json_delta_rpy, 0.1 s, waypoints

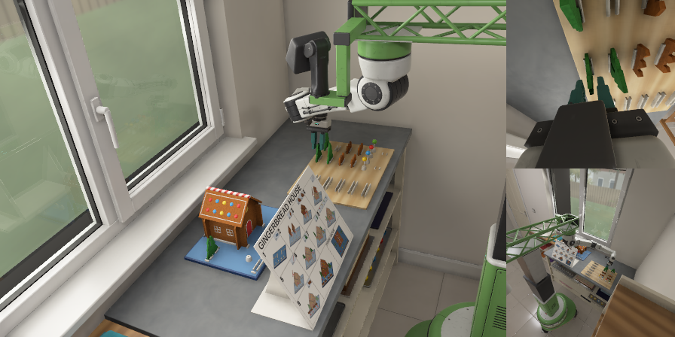R 693 -402 76, 0 19 -98, -100 -1 0, 26. Base. Camera 37 1234 1052, 45 -73 -52, -88 -46 -11

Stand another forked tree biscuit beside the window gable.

{"arm": {"position": {"x": 0.2, "y": 0.0, "z": 0.5}, "rotation": {"roll": 0.4, "pitch": -0.3, "yaw": 0.0}, "grip": 0.00}, "base": {"forward": -0.5, "left": -0.1, "turn_left": 0.0}}
